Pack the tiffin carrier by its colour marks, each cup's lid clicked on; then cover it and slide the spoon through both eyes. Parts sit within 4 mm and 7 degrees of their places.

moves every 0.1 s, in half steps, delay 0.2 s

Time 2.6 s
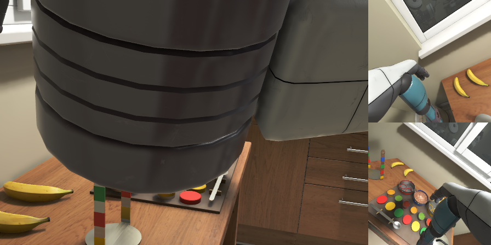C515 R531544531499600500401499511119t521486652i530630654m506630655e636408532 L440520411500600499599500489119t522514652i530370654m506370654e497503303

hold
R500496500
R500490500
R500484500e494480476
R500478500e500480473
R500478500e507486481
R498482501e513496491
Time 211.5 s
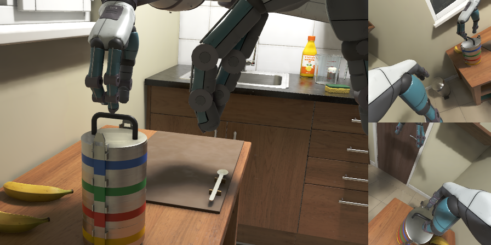C515 R471536434503600499476500403050t521514656i527606658m507563634e538483551 L525520339500600500599500489119t522514652i530370654m506370654e648490281

Rm501497481
Rm500499493
Rm500500496
hold
R504500505500502500500
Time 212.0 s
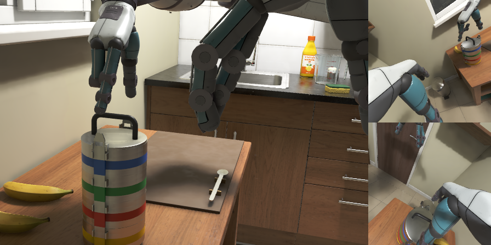C515 R471536434503600499476500403083t521487652i522628653m508554596e538483551 L525520339500600500599500489119t522514652i530370654m506370654e648490281

R511500513500508500500e510486520
R522500531499516498500e523474541
R538498553499528498500
R551502574499540498500t500509502i500497501
R562508590497546499500t500512501i500493501
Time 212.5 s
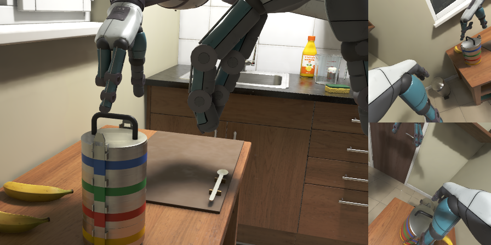C515 R475537439503600499467500406084t521486652i522628653m508554593e540480555 L524520339500600500599500489119t522514652i530370654m506370654e648490281

R567520594497550497500t500514501i500491501e579456599
R567534592497550497500t500512500i500490500
R566550588499548496500t500511500i500491500
R562564583499548496500t500510500i500490500
R557574583499546496500t501510495i500490499e558524565
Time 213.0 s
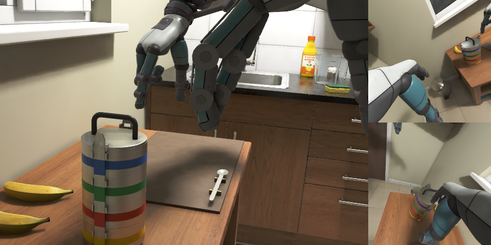C515 R494544465503600495426499433058t521505653i522614655m508554593e563470585 L525520339500600500599500489119t522514652i530370654m506370654e649490281

R557578581497544499500t502511488i500489493e554542558
R558580578497544499500t502510484i501490488e553554557
R558580578499542498500i502491484e555556554
R556582579499542498500t501506491i503491487e555562550 Le498498501
R556580577500544500500t500506496i501496493e556566545
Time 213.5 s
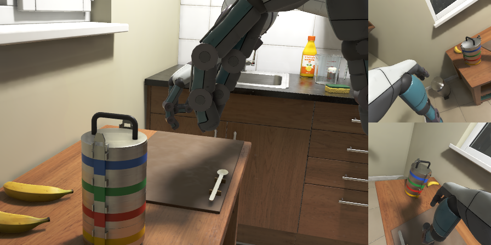C515 R510566487502600490405499469033t524522638i523596642m508554593e579482602 L525520339500600500599500489119t522514652i530370654m506370654e648490281

R556580577498544501500t500505497i501496498e556558539
R558584578497544499500i500498499m500500499
R555578575500540500500t500496501i500499500m500501500
R550572566500536500500t500499500i500499500m500500501
R540562553500530500500t500503499i500497499m500499500e534532514
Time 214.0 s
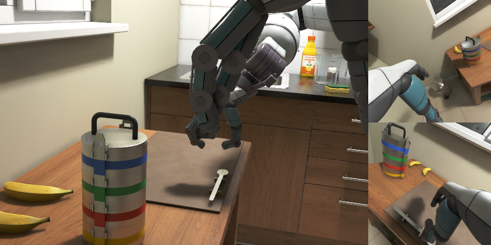C515 R524585506498599488400499506024t524527633i525589635m508554592e593496612 L525520339500600500599500489119t522514652i530370654m506370654e649490281

R525546534500520500500t501510497i501492497m500499497e516518505
R512530517502510499500t501500500i500500501m500500499e505512503
R504518507t500498501m500501501e500510500
hold
R500502500i500502500m500500501
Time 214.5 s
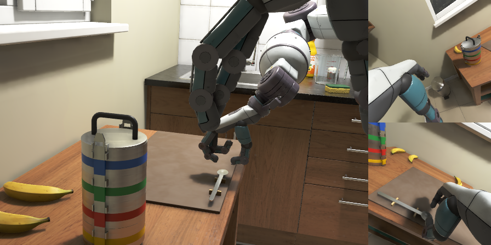C515 R531598516495599488403498526019t525530632i525586635m508554591e602505616 L525520339500600500599500489119t522514652i530370654m506370654e649490281

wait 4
R500502500
R499508498
R499516498
R499522498
R499524498
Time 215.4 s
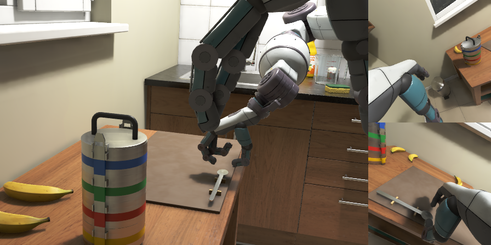C515 R531600516495599488403498525023t524528633i525589635m508554593e601506615 L525520339500600500599500489119t522514652i530370654m506370654e648490281

R499522498
R499514498
R500506500t500502500i500498500
Rt500505500i500495500
hold
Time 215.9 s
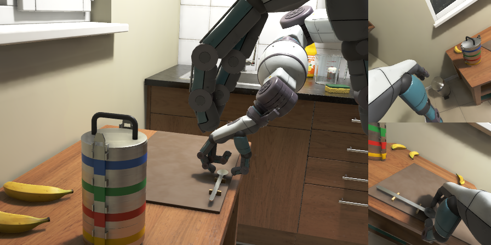C515 R531605516495599488403498525023t524528633i525589635m508554593e599509615 L525520339500600500599500489119t522514652i530370654m506370654e648490281

Ri501495500
Rt500502500i501495500
Ri501495500
Rt500502500i500495500
Rt500503500i500495500
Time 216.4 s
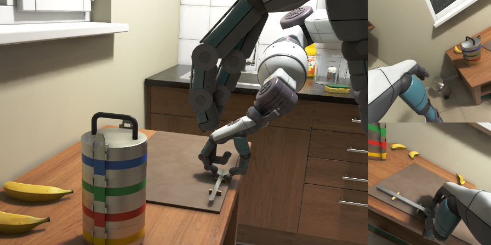C515 R531605516495599488403498525015t524533634i526582635m508554593e600509615 L525520339500600500599500489119t522514652i530370654m506370654e648490281

Rt500500499i500499499
Rt500503498i501497498m500500498
Rt500503499i500497499m500500496
hold
Rt500504499i500496499m500500496
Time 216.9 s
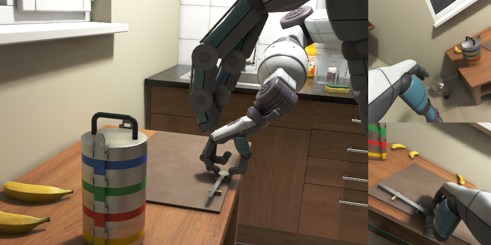C515 R531605516495599488403498525010t524535633i527577634m508554592e600509615 L525520339500600500599500489119t522514652i530370654m506370654e648490281

Rt500505498i501495498m500500496
Rt500506498i501494498m500500496
Rm500500497
Rt500507497i501493497m500500497
R498500501
